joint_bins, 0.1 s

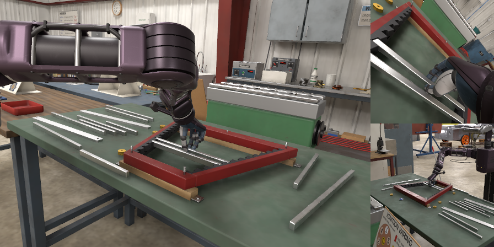R joints 96 38 -116 96 56 -45 64, 581 -114 51, 1 -1 -100, 97 23 1, 13, tips 13 26 104, 20 51 106, 5 52 105, -8 36 47, -18 35 43. Torso joints 651. Base. Camera 95 -673 335, 61 74 -27, 78 -62 7

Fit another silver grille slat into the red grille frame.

131 129 129 129 131 126 126 45 128 128 128 128 128 128 128 129 128 128 128 130 128 128 128 128 128 128 128
